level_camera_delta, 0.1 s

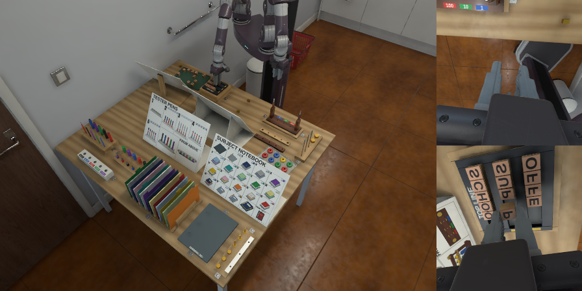R -49 1314 1626, -9 99 -11, 62 14 77, 19. L 307 1151 1466, 1 100 0, -70 1 72, 23. Base. Camera 1420, -2 77 64, 100 3 0

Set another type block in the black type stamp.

R499506500500500500494 L500500500 B500500500
